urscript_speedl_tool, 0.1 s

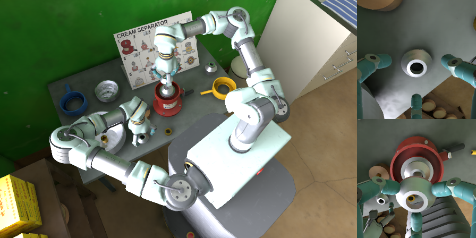R -28 839 667, 0 100 0, 95 0 -33, 49, tips 0 -34 137, 27 16 134, -28 16 133. L -145 1010 467, 0 100 0, 98 0 19, 81, tips 0 48 147, 42 -24 146, -42 -24 147. Base. Camera 1055, 3 88 48, 100 -3 0

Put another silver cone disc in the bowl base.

speedl(in_tool([0.007, 0.007, 0.031, 0.17, 0.04, 0.00]), a=5) # right
rq_move(194) # right
set_thumb([0.000, 0.000, 0.000]) # right
set_index([0.000, 0.000, 0.000]) # right
set_middle([0.000, 0.000, 0.000]) # right
speedl(in_tool([0.000, 0.000, 0.000, 0.00, 0.00, 0.00]), a=5) # left
rq_move(110) # left
set_thumb([0.000, 0.000, 0.000]) # left
set_index([0.000, 0.000, 0.000]) # left
set_middle([0.000, 0.000, 0.000]) # left
set_base([0.000, 0.000, 0.00])
